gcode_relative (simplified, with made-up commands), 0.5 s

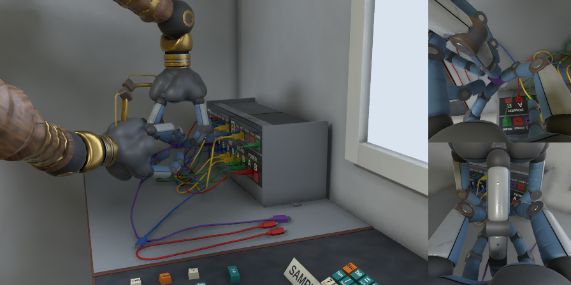R 578 135 971, 54 83 -17, 53 -49 -70, 30, tips 0 -23 179, 27 0 178, 0 27 179, -25 0 179. L 597 167 963, 0 0 -100, -84 55 0, 15, tips 0 17 162, 115 0 177, -1 -18 162, -115 0 177. Base. Camera 727 -831 1209, -5 97 -23, 100 5 -3

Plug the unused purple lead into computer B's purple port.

T1 G91 G1 X1.6 Y1.7 Z2.9 A0.0 B0.0 C0.0 S12.5
T1 M100 (thumb) 0.0 7.8 0.2
T1 M100 (index) -6.7 0.0 0.2
T1 M100 (middle) 0.0 -6.8 0.3
T1 M100 (ring) 8.3 0.0 -0.7
T2 G91 G1 X-0.2 Y0.3 Z3.1 A0.0 B0.0 C0.0 S0.1
